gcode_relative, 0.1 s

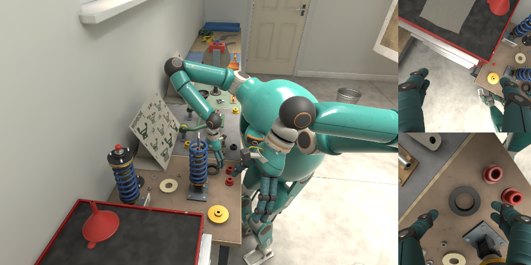R 282 -104 69, 0 0 -100, -25 97 0, 98, tips 0 -58 145, 12 57 147, -12 57 146. L 449 367 412, 37 -6 -93, -17 -99 0, 126, tips 0 75 145, 12 -74 147, -12 -74 147. Base. Camera 741 686 895, -36 -73 -58, -90 44 0

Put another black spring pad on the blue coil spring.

T1 G91 G1 X-0.7 Y0.3 Z-9.7 A0.0 B0.0 C0.3 S97.7
